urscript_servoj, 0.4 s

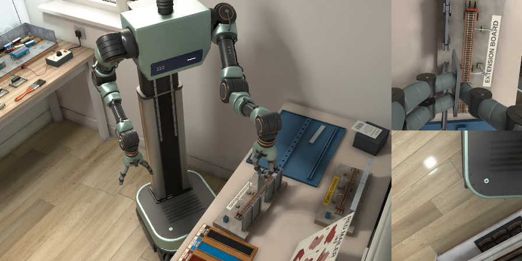R joints -49 1 107 0 -58 -90, 99 -241 669, 0 0 -100, -1 100 0, 126, tips 0 -75 146, 12 74 147, -12 74 147. L joints 48 -16 59 -9 -110 36, 617 92 985, -4 -2 -100, -89 -45 5, 0, tips 0 9 145, 12 -8 144, -12 -9 144. Torso joints 782. Base. Camera 1540 -603 2139, -70 33 -64, 46 89 -4
servoj([-0.8534, 0.0107, 1.8607, 0.0057, -1.0101, -1.5747]) # right
rq_move(0) # right
set_thumb([0.000, -0.075, 0.146]) # right
set_index([0.012, 0.074, 0.147]) # right
set_middle([-0.012, 0.074, 0.147]) # right
servoj([0.8449, -0.2799, 1.0317, -0.1652, -1.9262, 0.6292]) # left
rq_move(255) # left
set_thumb([0.000, 0.009, 0.145]) # left
set_index([0.012, -0.008, 0.144]) # left
set_middle([-0.012, -0.009, 0.144]) # left
set_torso([0.782])
set_base([0.000, 0.000, 0.0000])

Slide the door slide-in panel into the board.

servoj([0.9271, -0.2776, 0.8743, -0.1747, -1.8963, 0.6678]) # left
set_thumb([0.000, 0.004, 0.142]) # left
set_index([0.012, -0.004, 0.142]) # left
set_middle([-0.012, -0.005, 0.142]) # left
set_base([0.000, 0.000, 0.0002])
